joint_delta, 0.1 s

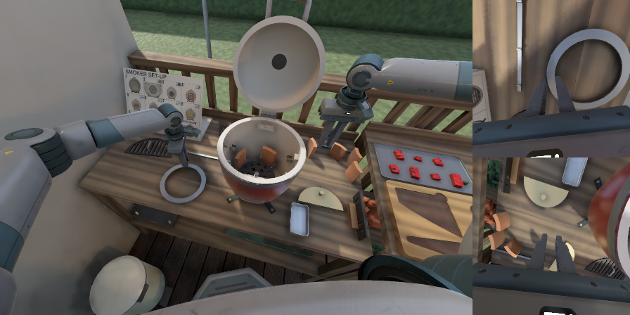R joints 100 66 -109 113 -89 79 -118, 528 -403 222, 0 2 -100, 28 96 1, 19. L joints 73 24 -96 78 76 -75 -42, 666 130 43, 0 1 -100, -99 16 0, 20. Torso joints 726. Base. Head -9 52. Camera 130 -14 724, 60 -10 -79, -16 -99 0

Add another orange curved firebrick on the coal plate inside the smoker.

R430465491378477435419500 B500500500 E501500
